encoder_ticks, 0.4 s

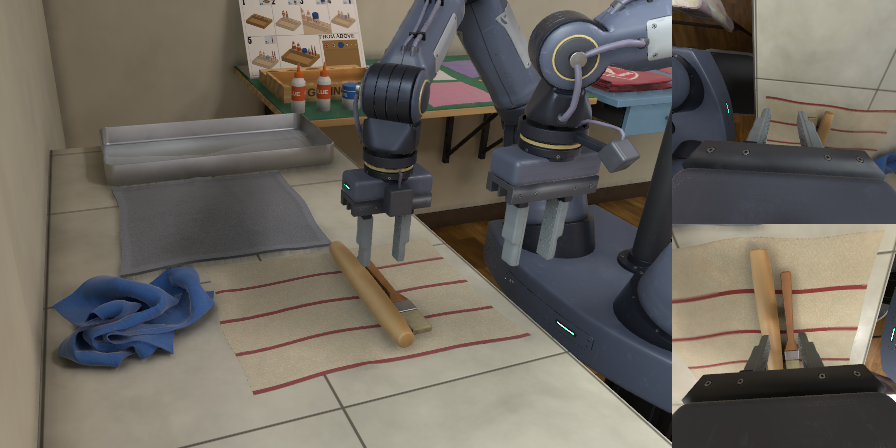R joints -20 38 14 89 -28 67 -43, 460 -19 61, 0 0 -100, -100 1 0, 40. L joints -20 7 2 107 -20 74 -61, 364 158 143, 0 0 -100, 100 0 0, 38. Torso joints 386. Base. Camera 811 660 480, -34 -83 -44, -93 37 3
1824,2482,2210,3064,1725,2813,1558,40,1818,2129,2069,3270,1826,2892,1352,38,386,0,0,2048

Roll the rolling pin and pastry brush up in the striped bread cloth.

1851,2331,2221,3288,1744,2739,1578,34,1770,2229,2097,3334,1808,2762,1476,34,386,0,0,2048
